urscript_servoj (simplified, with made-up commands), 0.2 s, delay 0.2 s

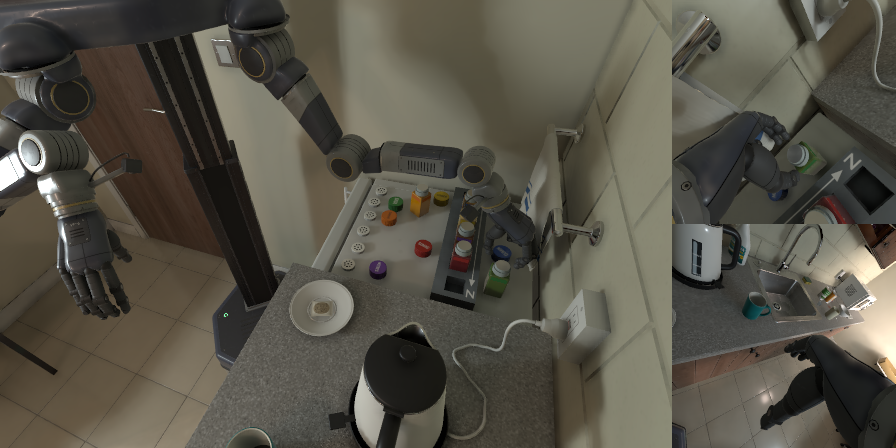R joints 52 63 -78 127 40 -97 59, 426 -157 302, 0 0 -100, 100 0 0, 96, tips 15 -12 123, 21 106 124, 4 106 125, -13 107 122, -28 104 102. L joints 46 43 -2 54 6 -60 -8, 525 611 131, -1 0 -100, -80 -60 0, 49, tips 14 -14 124, 24 -79 125, 6 -78 125, -10 -39 64, -21 -39 59. Torso joints 749. Base. Camera 910 113 791, -68 18 -71, 32 94 -7
right: servoj([0.9144, 1.1029, -1.3679, 2.2167, 0.6910, -1.6996, 1.0216])
right: rq_move(0)
right: set_thumb([0.015, -0.012, 0.123])
right: set_index([0.021, 0.106, 0.124])
right: set_middle([0.004, 0.106, 0.125])
right: set_ring([-0.013, 0.107, 0.122])
right: set_little([-0.028, 0.104, 0.102])
left: servoj([0.8017, 0.7473, -0.0359, 0.9410, 0.1074, -1.0465, -0.1477])
left: rq_move(125)
left: set_thumb([0.014, -0.014, 0.124])
left: set_index([0.024, -0.079, 0.125])
left: set_middle([0.006, -0.078, 0.125])
left: set_ring([-0.010, -0.039, 0.064])
left: set_little([-0.021, -0.039, 0.059])
set_torso([0.749])
set_base([0.000, 0.000, 0.0000])

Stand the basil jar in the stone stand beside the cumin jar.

right: servoj([0.9131, 1.1034, -1.3677, 2.2169, 0.6911, -1.7009, 1.0225])
left: servoj([0.8090, 0.7697, -0.0326, 0.8722, 0.1538, -1.0053, -0.2133])
left: set_thumb([0.015, -0.014, 0.124])
left: set_ring([-0.010, -0.040, 0.066])
left: set_little([-0.021, -0.039, 0.060])
set_base([0.000, 0.000, -0.0002])
